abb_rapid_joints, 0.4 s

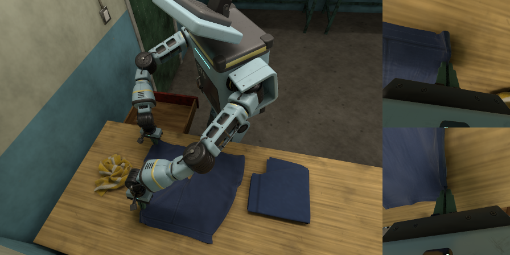R joints 86 2 -112 73 86 -66 22, 431 25 849, -1 0 -100, 79 -61 -1, 3. L joints 80 30 -102 53 74 -63 84, 592 350 844, 16 20 -97, 79 -61 1, 3. Torso joints 520. Base. Camera 397 770 1893, -15 -58 -80, -92 37 -10
T_ROB_R: MoveAbsJ [85.6,1.9,-111.9,72.7,85.9,-65.6,21.5], vmax, fine, tool0;
T_ROB_R: g_MoveTo 3.0;
T_ROB_L: MoveAbsJ [80.4,30.2,-101.9,52.9,74.3,-62.7,83.7], vmax, fine, tool0;
T_ROB_L: g_MoveTo 3.4;
Set_torso [520.3];
Set_base [0.0,0.0,0.0];

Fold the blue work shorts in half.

T_ROB_R: MoveAbsJ [87.1,2.3,-111.0,75.6,86.2,-67.1,23.6], vmax, fine, tool0;
T_ROB_R: g_MoveTo 1.0;
T_ROB_L: MoveAbsJ [81.6,32.3,-102.0,56.8,73.4,-64.1,85.6], vmax, fine, tool0;
T_ROB_L: g_MoveTo 1.8;
